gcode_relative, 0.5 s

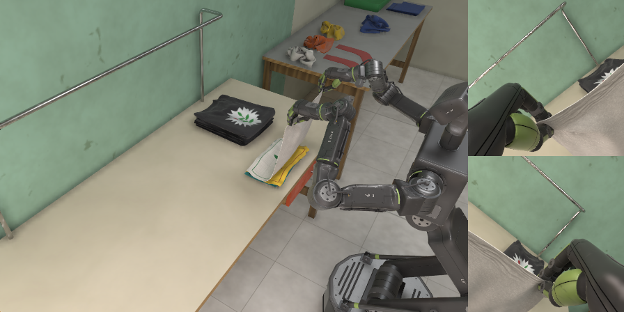R 537 -117 1160, 43 4 -90, 90 9 43, 0, tips 14 43 123, 22 49 125, 6 50 127, -12 47 122, -27 61 108. L 538 137 1146, 44 -5 -90, -89 9 -44, 0, tips 13 -43 123, 22 -49 125, 8 -52 127, -12 -47 122, -28 -49 109. Base. Camera 93 1306 1968, 40 -66 -63, -84 -54 3

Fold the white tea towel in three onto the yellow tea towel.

T1 G91 G1 X6.4 Y-2.0 Z-15.7 A-0.2 B1.7 C0.0 S0.0
T2 G91 G1 X6.1 Y-2.3 Z-15.4 A0.3 B1.8 C0.0 S0.0
